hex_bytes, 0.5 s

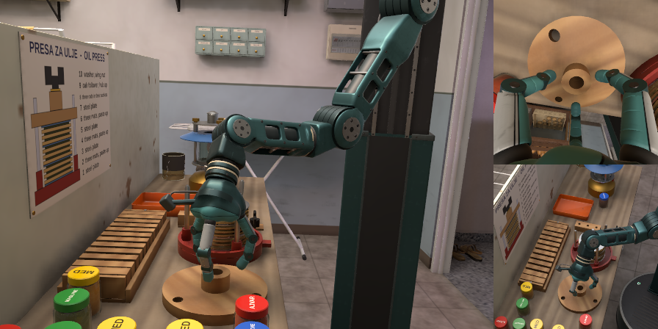R -41 335 731, 1 100 0, 29 0 96, 71, tips 0 -44 153, 38 22 153, -38 22 153. Base. Camera 374, 1 20 98, 100 -4 0

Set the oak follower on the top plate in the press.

8207FF96780C8047FF9FD80087C80179C7BE80085E7C2800800800800
